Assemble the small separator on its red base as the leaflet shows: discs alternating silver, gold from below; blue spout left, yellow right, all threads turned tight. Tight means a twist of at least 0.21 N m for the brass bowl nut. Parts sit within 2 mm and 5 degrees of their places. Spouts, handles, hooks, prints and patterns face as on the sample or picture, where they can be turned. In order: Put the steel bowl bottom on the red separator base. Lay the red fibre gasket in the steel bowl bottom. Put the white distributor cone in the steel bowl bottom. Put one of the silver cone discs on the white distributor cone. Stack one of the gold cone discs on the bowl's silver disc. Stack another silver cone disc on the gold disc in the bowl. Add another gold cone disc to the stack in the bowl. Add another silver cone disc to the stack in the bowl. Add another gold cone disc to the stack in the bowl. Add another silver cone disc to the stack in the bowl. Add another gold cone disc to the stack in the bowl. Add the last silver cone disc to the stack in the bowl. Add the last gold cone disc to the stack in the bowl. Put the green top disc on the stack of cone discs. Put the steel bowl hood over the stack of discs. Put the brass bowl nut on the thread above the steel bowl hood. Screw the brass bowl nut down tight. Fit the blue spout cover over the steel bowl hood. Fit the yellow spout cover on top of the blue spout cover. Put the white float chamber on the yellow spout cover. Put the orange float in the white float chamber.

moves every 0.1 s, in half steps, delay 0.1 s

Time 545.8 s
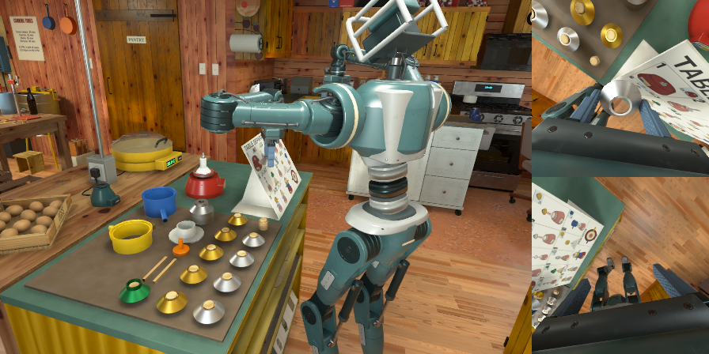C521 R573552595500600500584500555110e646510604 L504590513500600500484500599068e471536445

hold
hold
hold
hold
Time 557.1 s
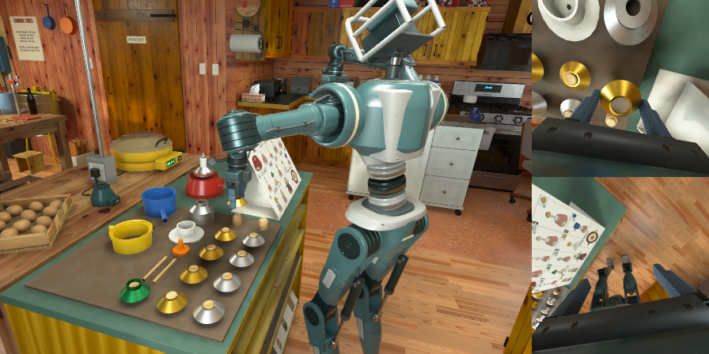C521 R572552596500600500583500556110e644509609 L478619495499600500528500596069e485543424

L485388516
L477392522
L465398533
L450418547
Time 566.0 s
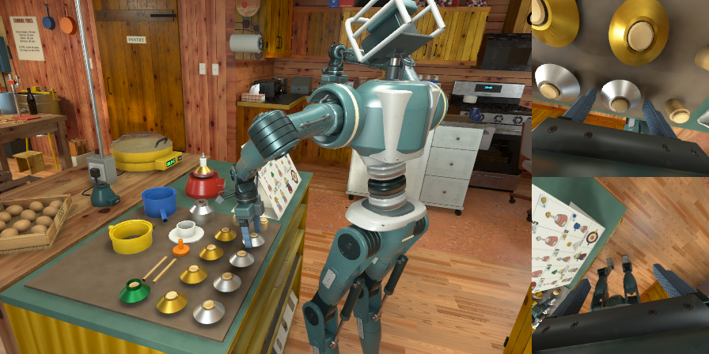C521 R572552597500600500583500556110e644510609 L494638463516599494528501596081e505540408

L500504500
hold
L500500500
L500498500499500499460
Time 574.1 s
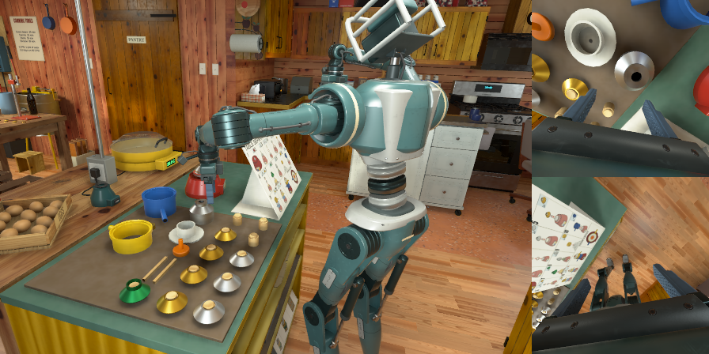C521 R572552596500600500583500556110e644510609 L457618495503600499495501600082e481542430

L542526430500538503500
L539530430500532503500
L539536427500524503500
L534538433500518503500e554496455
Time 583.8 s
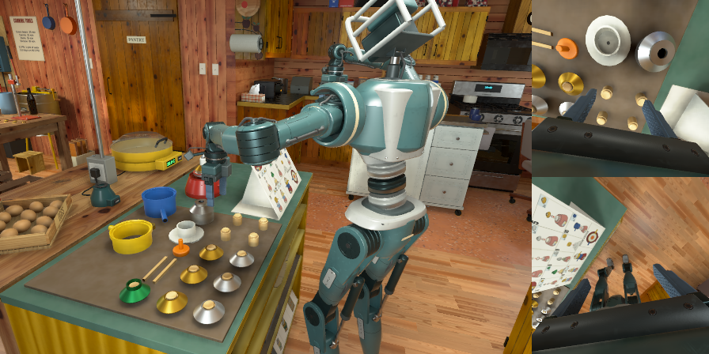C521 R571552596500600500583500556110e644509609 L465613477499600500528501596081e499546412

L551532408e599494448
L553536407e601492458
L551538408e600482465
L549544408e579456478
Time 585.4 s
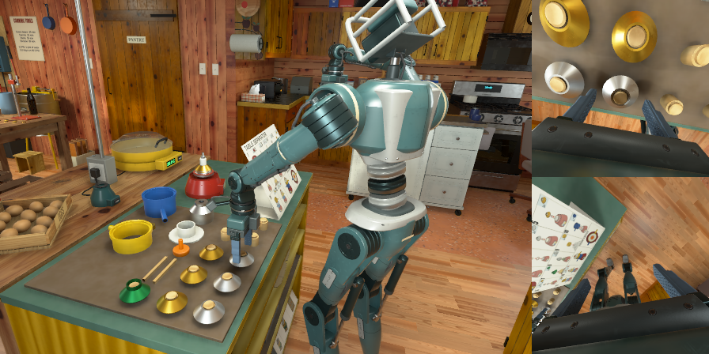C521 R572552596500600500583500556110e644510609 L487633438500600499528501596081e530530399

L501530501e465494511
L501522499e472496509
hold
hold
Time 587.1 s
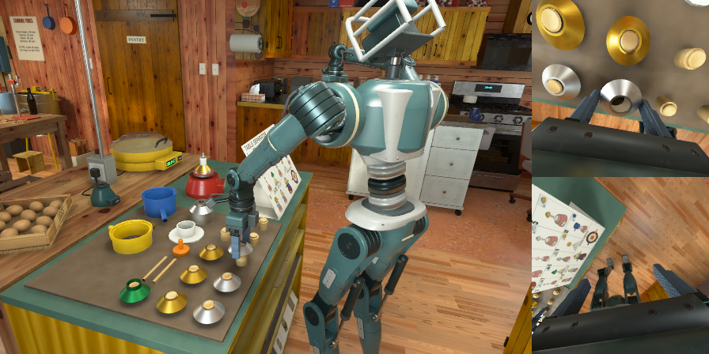C521 R572552596500600500583500556110e644509609 L485630442500600499528501596069e524525401

L447458588e438522519
L444466593e424530527
L443468595e420532535
L446468595e420534543
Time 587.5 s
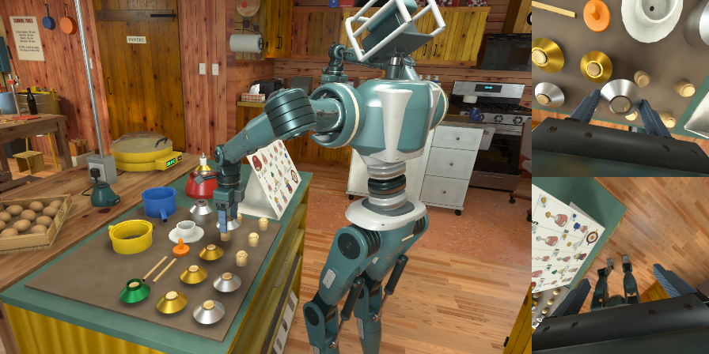C521 R571552597500600500583500556110e644509609 L474621460500600499528501596069e512529405

L444466596e421532549
L449468595e425530553
L452468597
L456468599
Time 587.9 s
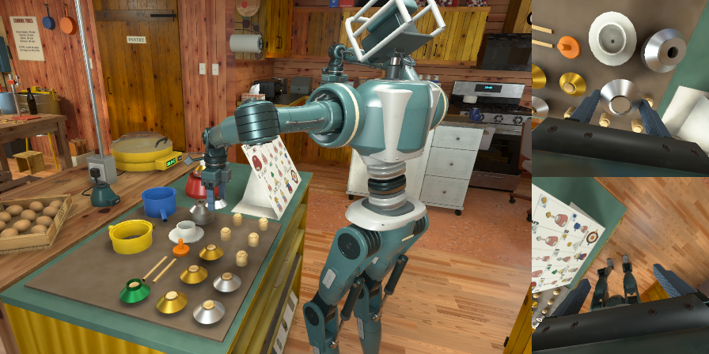C521 R571552596500600500583500556110e644509609 L462614479500600499528501596069e496535414

L457466603
L462468601
L464468601
L467466604
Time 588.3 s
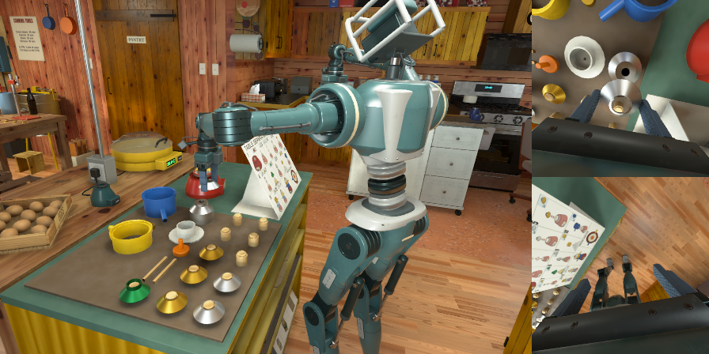C521 R572552597500600500583500556110e644510609 L453608500500600499528501596069e481540429

L472466605
L474468605
L477468605e467502601
L479468607
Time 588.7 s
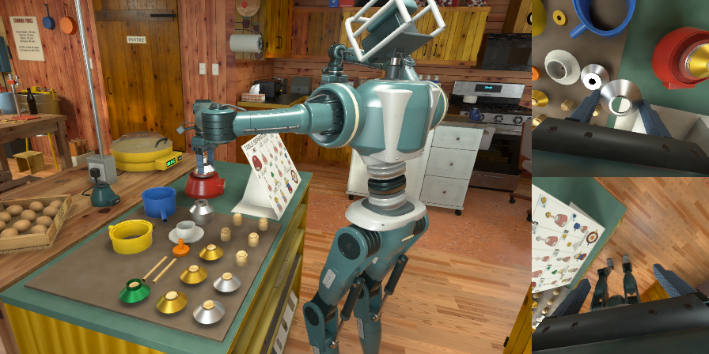C521 R572552597500600500583500556110e644510609 L447601522500600499528501596069e471544449

L480470608
L479478607
L477484608
L474494608
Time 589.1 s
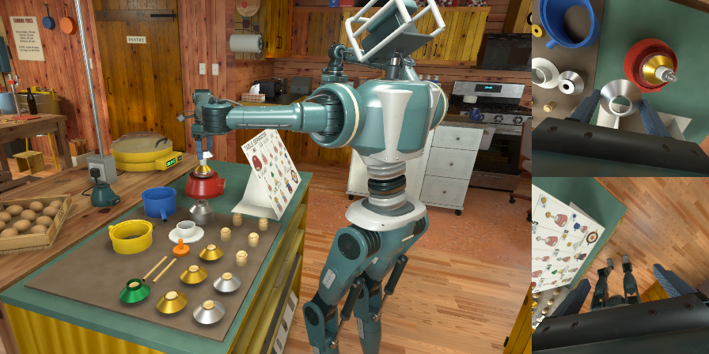C521 R572552597500600500583500556110e644510609 L442595545500600499528501596069e467544471

L474506603
L477516580
L483520553
L491514524
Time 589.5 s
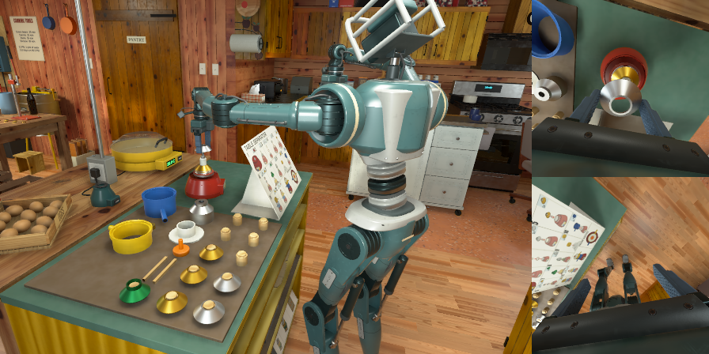C521 R572552597500600500583500556110e644510609 L438596564500600499528501596069e470544495

L496508507
hold
hold
hold
L501516499
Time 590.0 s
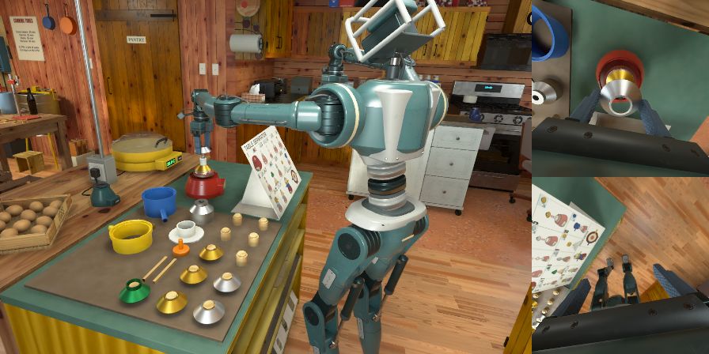C521 R572552596500600500583500556110e644510609 L437598566499600499528501596069e471545499

L501534499
L501552499
L500558500
L500548500
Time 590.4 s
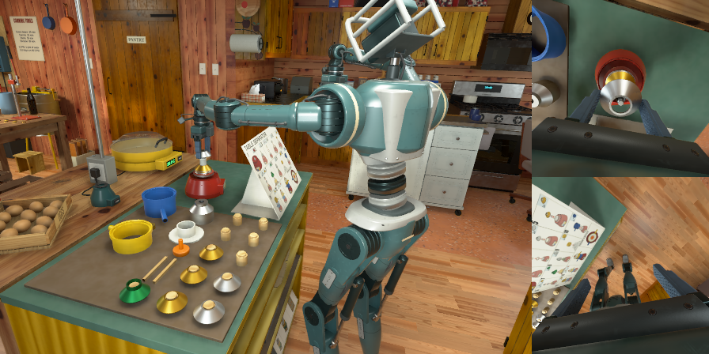C521 R572552597500600500583500556110e644510609 L437604565499600499528501596069e471547499

L500534500
L500528500
L500530500
L500524500
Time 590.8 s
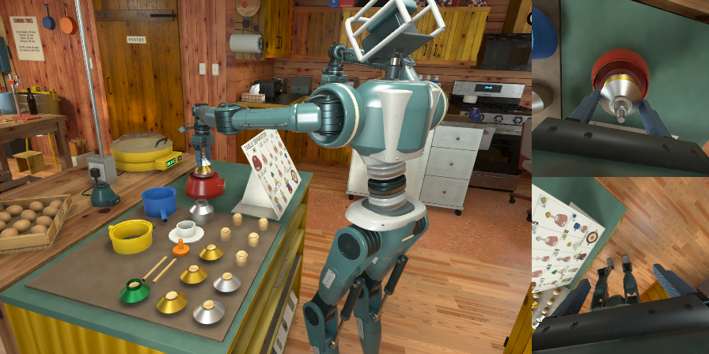C521 R572552597500600500583500556110e644510609 L437613565499600499528501596069e472551499

L500518500
hold
hold
hold
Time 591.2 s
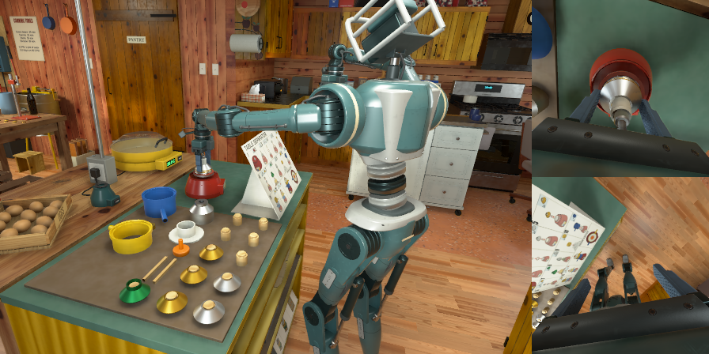C521 R572552597500600500583500556110e644510609 L437617565499600499528501596069e472553500

hold
hold
L501498501
hold
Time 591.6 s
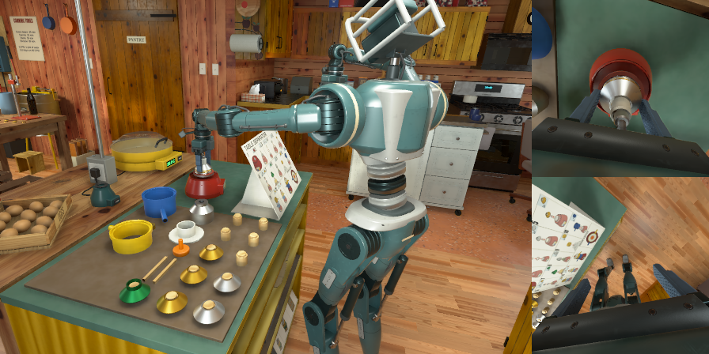C521 R572552597500600500583500556110e644510609 L437616565499600499528501596069e472553500

hold
hold
L500500500500500500512
hold
hold
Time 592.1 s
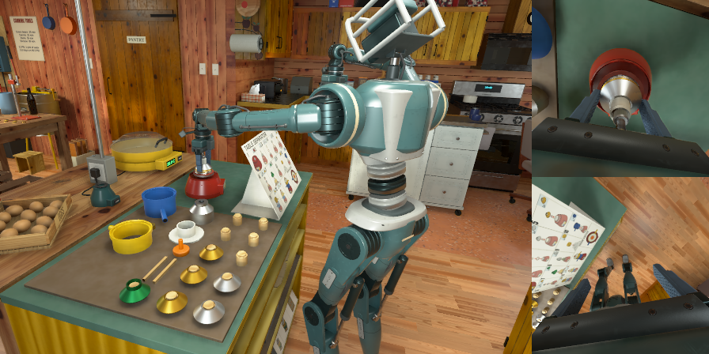C521 R572552597500600500583500556110e644510609 L437616566499600499528501596072e472553500

hold
L500490500
L501470499
L505442489
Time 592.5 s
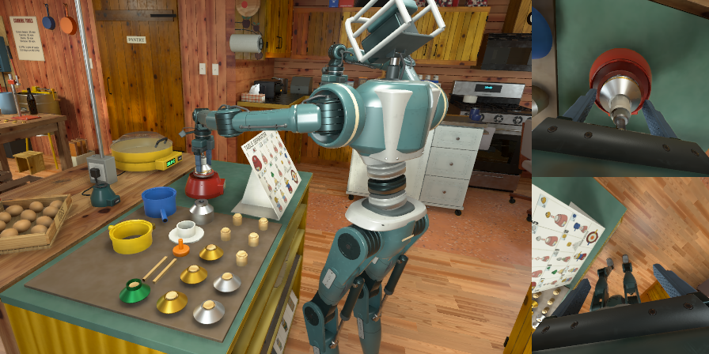C521 R571552597500600500583500556110e644510609 L437616566499600499528501596081e472552500

L512420470
L521420446
L533446419
L541478401
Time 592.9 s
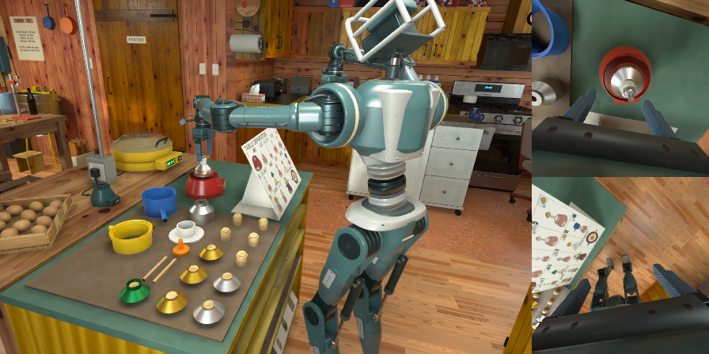C521 R572552597500600500583500556110e644510609 L440601560499600500528501596081e469547491

L544502393
L543518394
L543528394
L540532394
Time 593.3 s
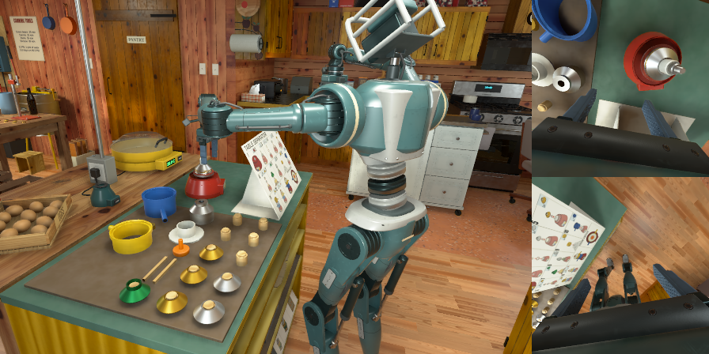C521 R572552596500600500583500556110e644510609 L448600539499600500528501596081e468546466

L535532393
L531532392
L527530390
L521530391
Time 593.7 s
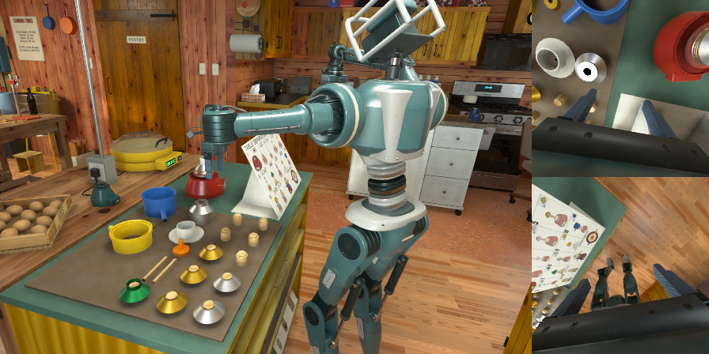C521 R572552597500600500583500556110e644510609 L456606517499600500528501596081e473544444

L516530391
L513530388e557476414
L510530388
L504528391
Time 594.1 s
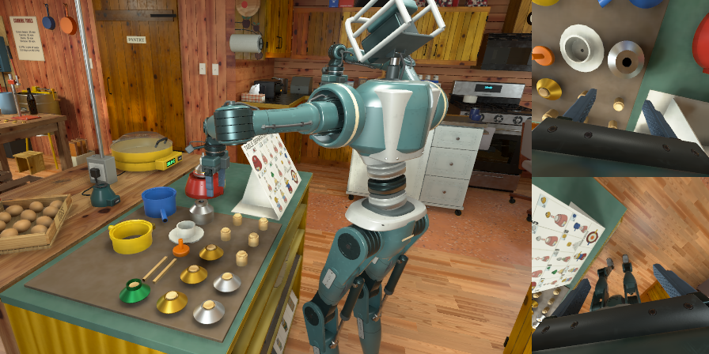C521 R572552597500600500583500556110e644510609 L460612494499600499528501596081e484539425

L503530390
L503532390
L503534392
L503538392e554482463
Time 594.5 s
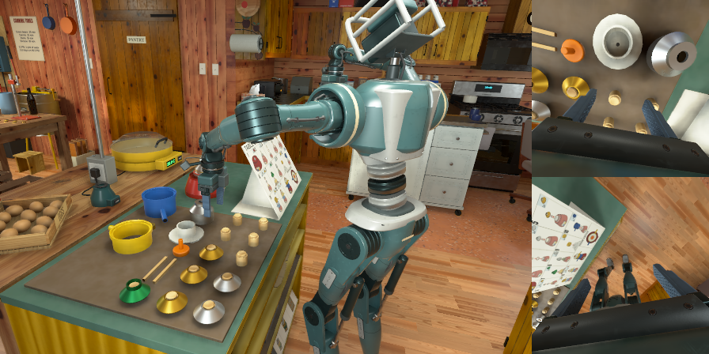C521 R572552597500600500583500556110e644510609 L462619471500600500528500596081e498533413

L506544395e547486471
L508542411e535490481
L510536432e527494487
L506522462
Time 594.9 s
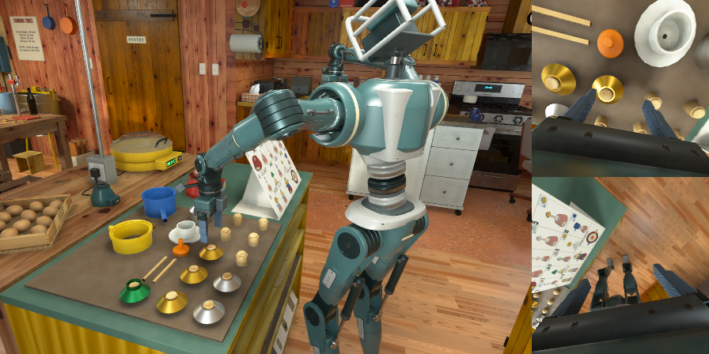C521 R572552596500600500583500556110e644509609 L464627450500600500528500596081e508529407

L502510483
hold
hold
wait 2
L500510500
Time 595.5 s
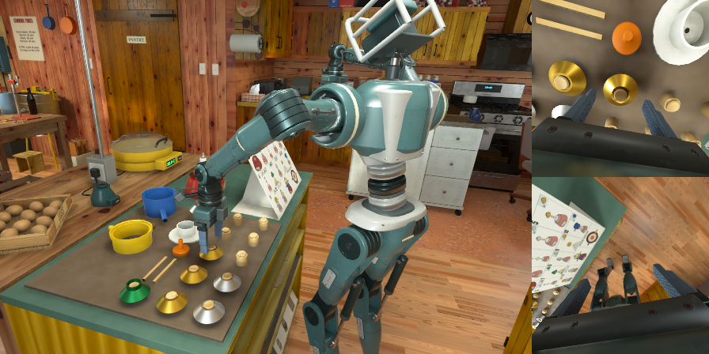C521 R572552597500600500583500556110e644510609 L465630445500600499528501596081e510529406

L500522500
L500530500
L500534500
L500528500
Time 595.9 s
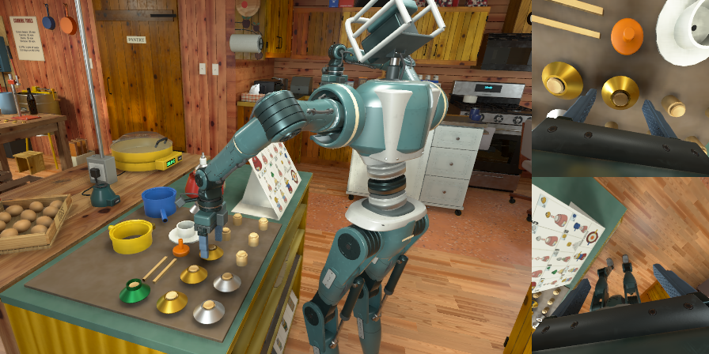C521 R572552597500600500583500556110e644510609 L465635445500600499528501596081e507530407

L500520500
L499510499
hold
L500500500
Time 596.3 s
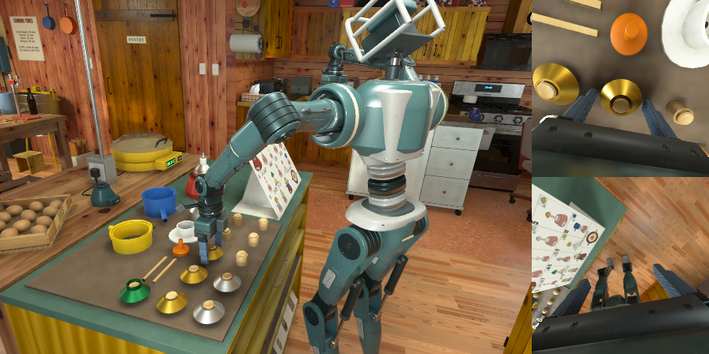C521 R572552597500600500583500556110e644510609 L464639445500600499528501596081e505532408

hold
L501500501500500500460
L500500500500500500460
L500500500500500500460
L500500500500500500460
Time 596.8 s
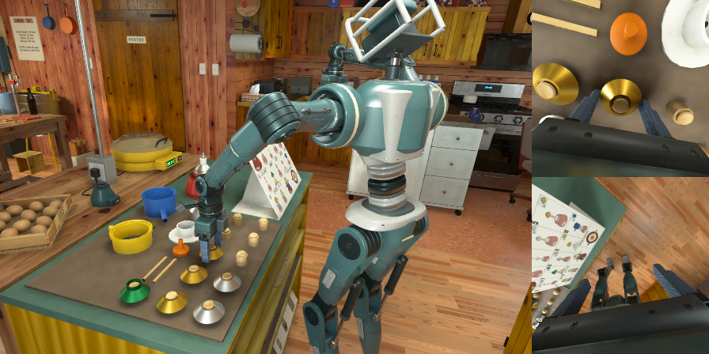C521 R572552597500600500583500556110e644510609 L465639445500600499528501596069e505532408

L500496500500500500490
L500480500500500500490
L499460504500500500490
L495444528e517494491
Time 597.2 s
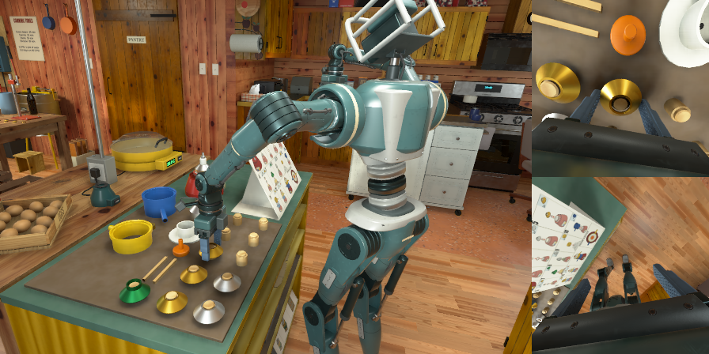C521 R571552597500600500583500556110e644510609 L464636445500600499528501596068e505531408

L489436558
L482444582
L478454598
L479464604
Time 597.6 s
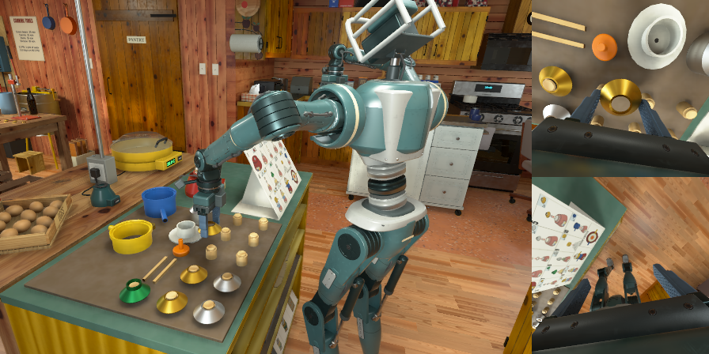C521 R572552597500600500583500556110e644510609 L462624458500600499528501596068e505530408

L479464604
L477464605
L477464605
L477466605
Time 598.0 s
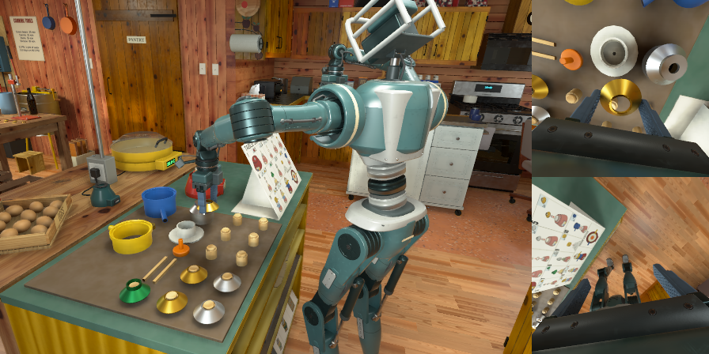C521 R572552596500600500583500556110e644510609 L456616479500600499528501596068e493535417

L477464605
L479464604
L479464604
L479466604e451520586
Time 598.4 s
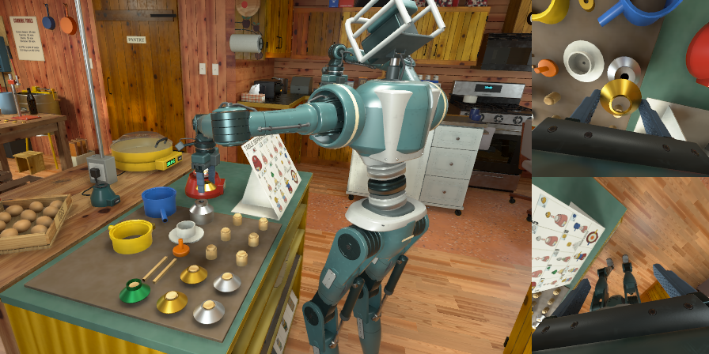C521 R572552596500600500583500556110e644510609 L451609501500600499528501596068e480541431

L477464605e456512593
L477464605e463508597
L479466604e470506598
L479466607
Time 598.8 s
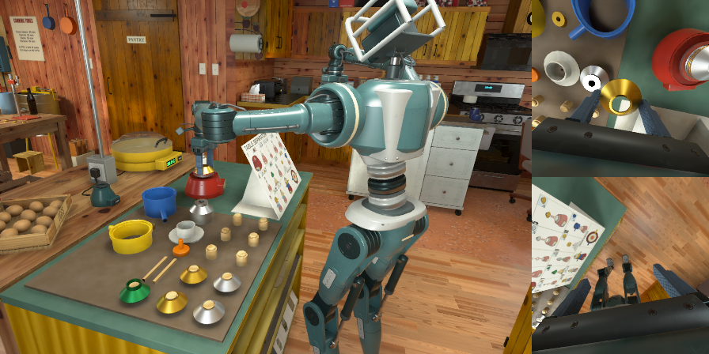C521 R572552597500600500583500556110e644509609 L446602523500600499528501596068e471544449

L477466605
L477472605
L477480605
L479492607
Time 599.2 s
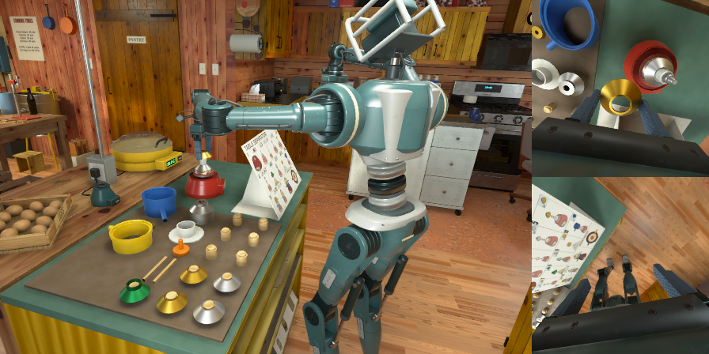C521 R572552597500600500583500556110e644510609 L441595545500600499528501596068e467544472

L479504604
L482516580
L487520554
L494516524
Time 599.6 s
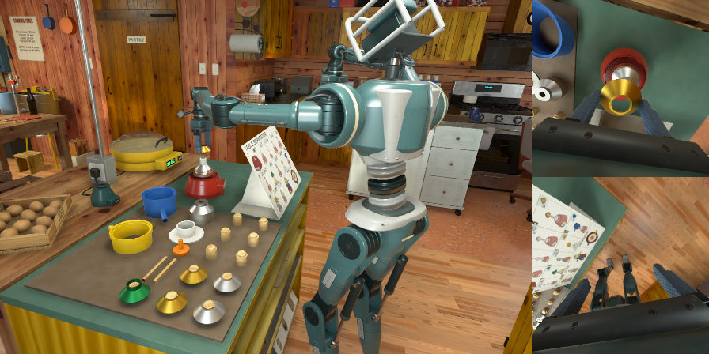C521 R572552597500600500583500556110e644510609 L437596564500600499528501596068e470544495

L497506509
hold
hold
hold
L501516499
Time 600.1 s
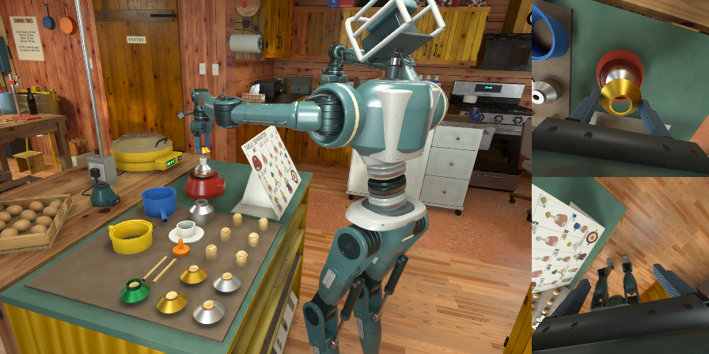C521 R572552597500600500583500556110e644510609 L437598566499600499528501596068e471545499

L501534499
L501552499
L500556500
L500548500
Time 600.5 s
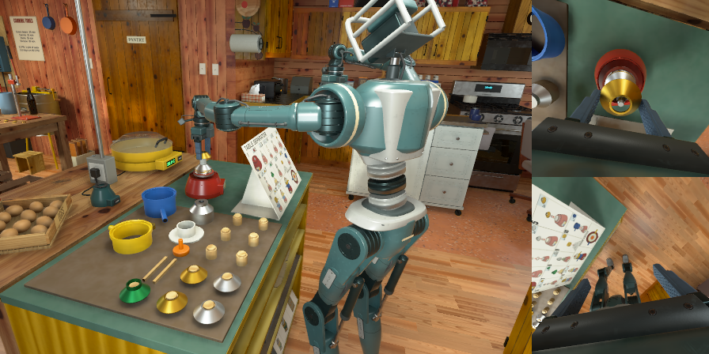C521 R572552597500600500583500556110e644510609 L437605565499600499528501596068e471548499

L500534500
L500528500
L500526500
L500522500
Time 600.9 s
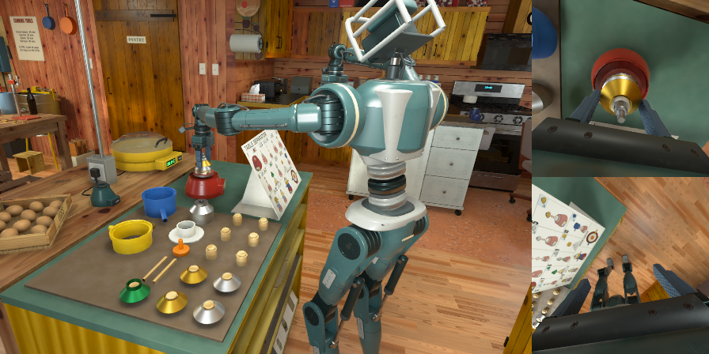C521 R572552597500600500583500556110e644510609 L437613565499600499528501596068e472551499

L501516501
L501508501
hold
hold
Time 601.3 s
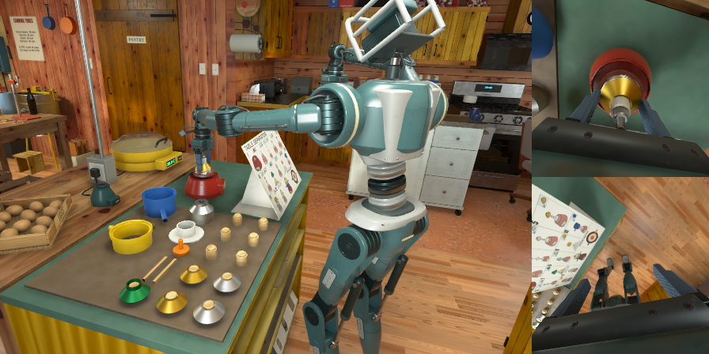C521 R572552597500600500583500556110e644510609 L437615566499600499528501596068e472553500

L500500500500500500513
hold
hold
hold
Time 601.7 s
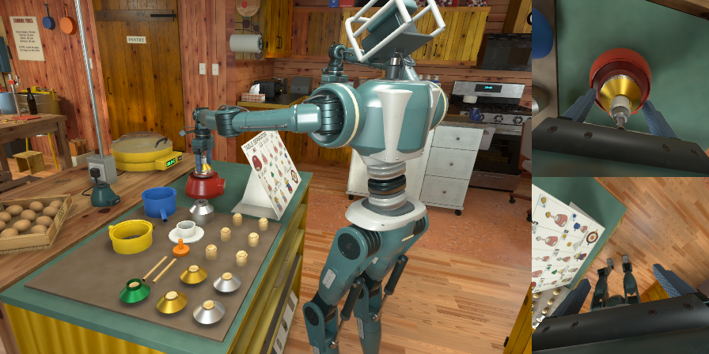C521 R572552597500600500583500556110e644510609 L437615566499600499528501596081e472553500

L500490500
L501470499
L503444489
L506422470
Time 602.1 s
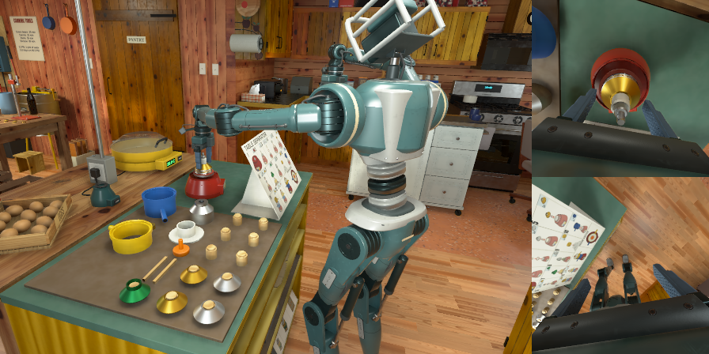C521 R571552597500600500583500556110e644510609 L437611565499600499528501596081e472552499

L513422446
L522442419
L526470400
L527492390
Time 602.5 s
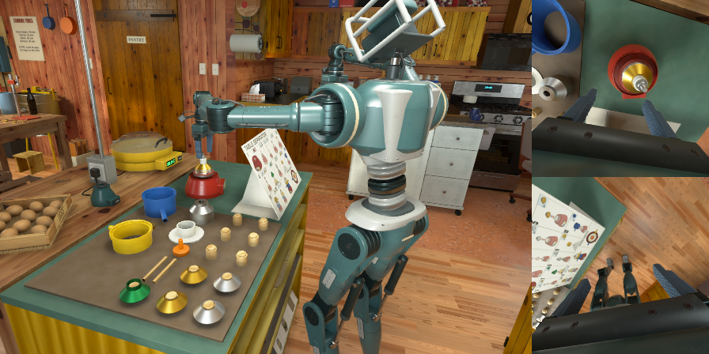C521 R572552597500600500583500556110e644510609 L441598553499600500528501596081e468546485

L528508389
L528520392
L528524392
L528526392
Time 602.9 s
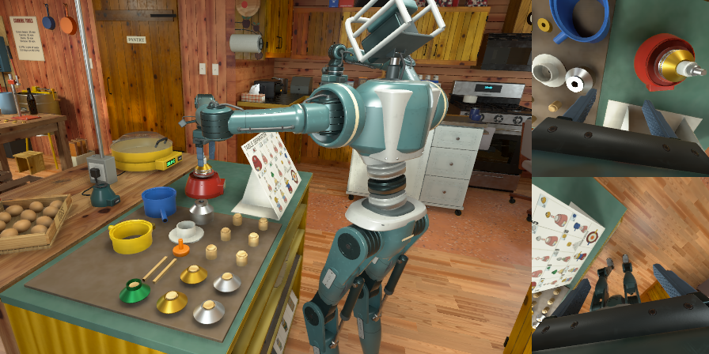C521 R572552597500600500583500556110e644510609 L447599530499600500528501596081e468545461

L530524390
L528524392
L528524392
L528524392
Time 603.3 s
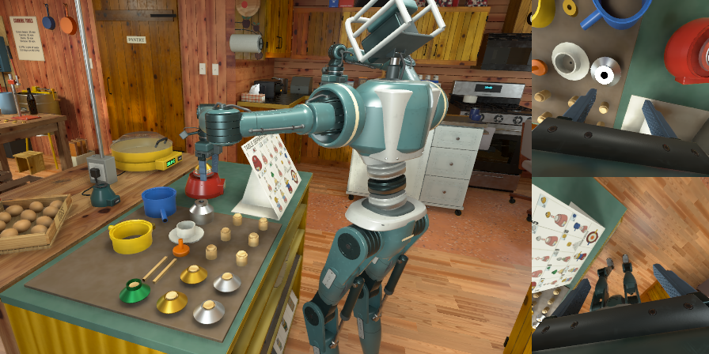C521 R572552597500600500583500556110e644510609 L453604508499600500528501596081e475543439

L527524393e559476415
L527524393e566478419
L527522393e573478423
L528522395
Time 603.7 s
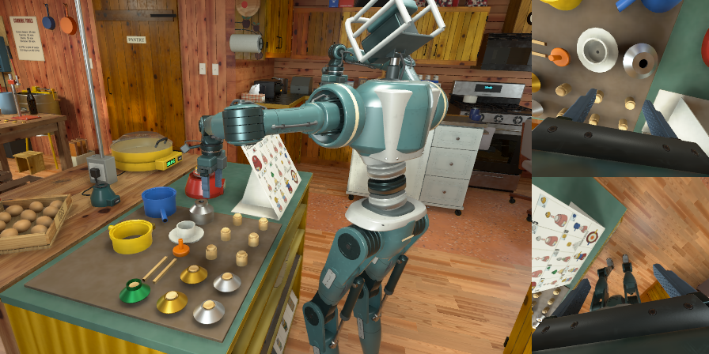C521 R571552597500600500583500556110e644510609 L459609485499600500528501596081e488538421

L528524392
L527522393
L526522395e579476454
L527524393e584480458
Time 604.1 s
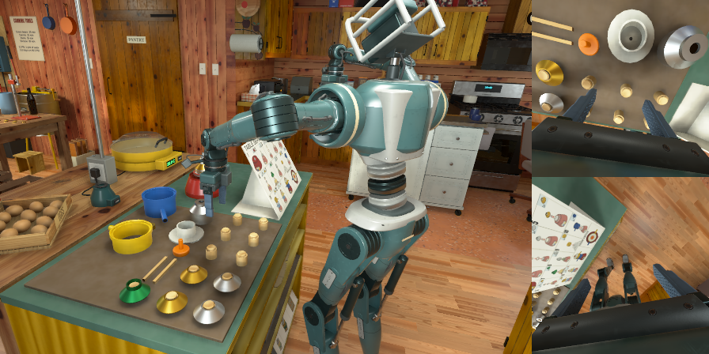C521 R572552597500600500583500556110e644510609 L466614463499600500528501596081e505531408

L528524395e581482467
L527524393e573482476
L527526393e569484480
L527530396
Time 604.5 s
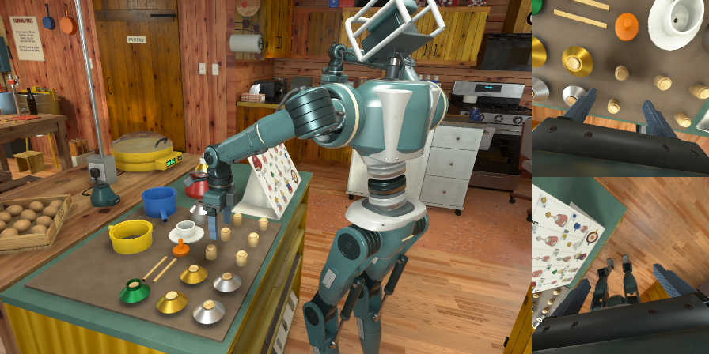C521 R572552597500600500583500556110e644510609 L472619441500600500528501596081e522527401

L527534399e538472498
L526538400e512456508
L522538413e490460513
L515532435e483474512
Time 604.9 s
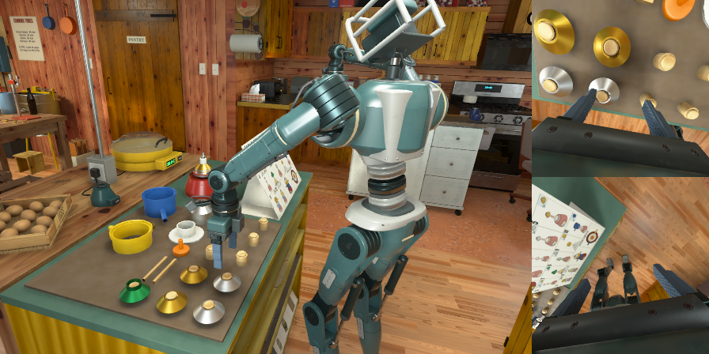C521 R572552597500600500583500556110e644510609 L478626420500600499528500596081e530522400

L508522463e485488507
hold
L501502496
hold
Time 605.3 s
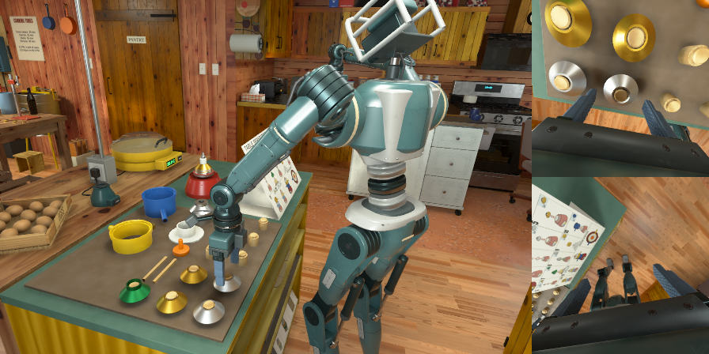C521 R572552597500600500583500556110e644510609 L480630413500600499528501596081e528518402

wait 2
L499510501
L499522501e475502506
L499532501e462500511
L500534500e463506509
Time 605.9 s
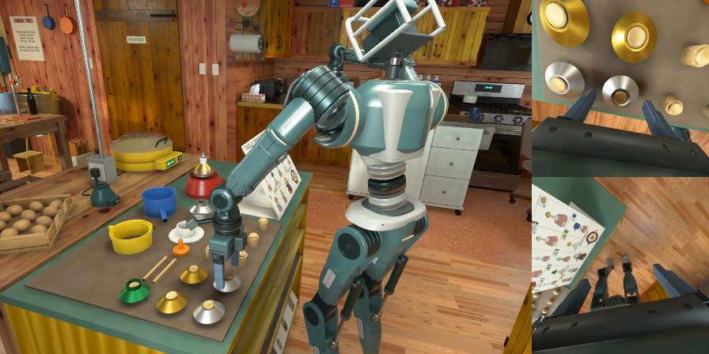C521 R572552596500600500583500556110e644510609 L480633413500600499528501596081e526519402

L500528500
L500520500
L500510500
hold
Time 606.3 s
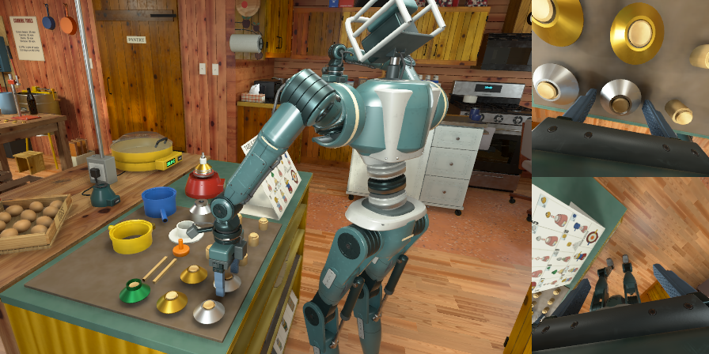C521 R572552596500600500583500556110e644509609 L480638413500600499528501596081e520520403

hold
L500500500500500500460
L500500500500500500460
L500500500500500500460
L500500500500500500460
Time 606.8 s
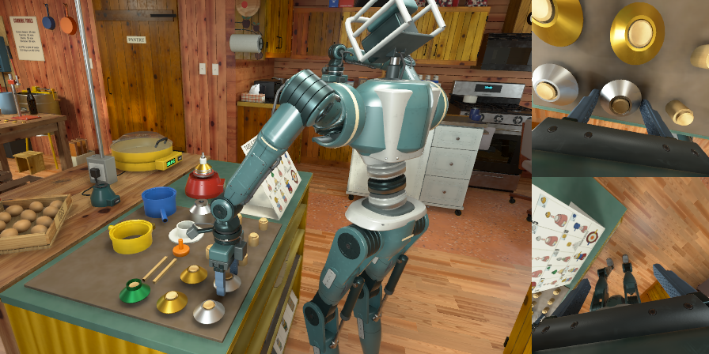C521 R572552597500600500583500556110e644509609 L480639413500600499528501596070e520521403

L500496500500500500490
L501480501500500500490
L500462506500500500490
L492446528
